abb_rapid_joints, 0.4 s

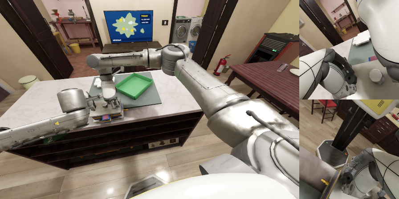R joints 90 25 -76 82 120 -91 -99, 578 37 123, 15 -2 -99, -98 13 -15, 25, tips 15 29 134, 26 71 135, 7 70 135, -11 47 60. L joints 56 54 -67 133 26 -99 102, 596 171 123, 15 -2 -99, -94 -30 -14, 26, tips 15 -29 134, 26 -70 135, 6 -71 135, -12 -46 60. Torso joints 730. Base. Head -19 46. Camera 133 -23 570, 66 -22 -72, -32 -95 0
T_ROB_R: MoveAbsJ [89.7,24.9,-76.3,81.9,120.3,-91.0,-98.9], vmax, fine, tool0;
T_ROB_R: g_MoveTo 25.4;
T_ROB_R: Set_thumb [15.0,28.9,133.9];
T_ROB_R: Set_index [26.3,71.0,135.5];
T_ROB_R: Set_middle [6.8,70.1,135.4];
T_ROB_R: Set_ring [-11.5,46.6,60.2];
T_ROB_L: MoveAbsJ [56.1,53.7,-66.5,133.2,26.5,-99.3,102.0], vmax, fine, tool0;
T_ROB_L: g_MoveTo 25.6;
T_ROB_L: Set_thumb [15.1,-29.0,133.7];
T_ROB_L: Set_index [26.4,-70.4,135.4];
T_ROB_L: Set_middle [6.2,-71.2,134.8];
T_ROB_L: Set_ring [-11.5,-46.4,59.8];
Set_torso [730.2];
Set_base [0.0,0.0,0.0];
Set_head [-18.6,45.7];

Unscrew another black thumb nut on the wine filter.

T_ROB_R: MoveAbsJ [89.7,25.1,-76.2,82.0,120.4,-91.1,-98.7], vmax, fine, tool0;
T_ROB_R: g_MoveTo 27.0;
T_ROB_R: Set_thumb [15.0,27.9,133.9];
T_ROB_R: Set_index [25.9,71.5,135.5];
T_ROB_R: Set_middle [5.7,70.0,135.3];
T_ROB_R: Set_ring [-11.5,46.1,60.5];
T_ROB_L: MoveAbsJ [56.1,53.5,-66.4,133.1,26.9,-99.8,102.2], vmax, fine, tool0;
T_ROB_L: g_MoveTo 27.8;
T_ROB_L: Set_thumb [15.1,-28.1,133.7];
T_ROB_L: Set_index [25.6,-71.0,135.5];
T_ROB_L: Set_middle [6.6,-71.8,135.4];
T_ROB_L: Set_ring [-11.6,-46.2,60.0];
Set_base [0.1,-0.1,0.0];
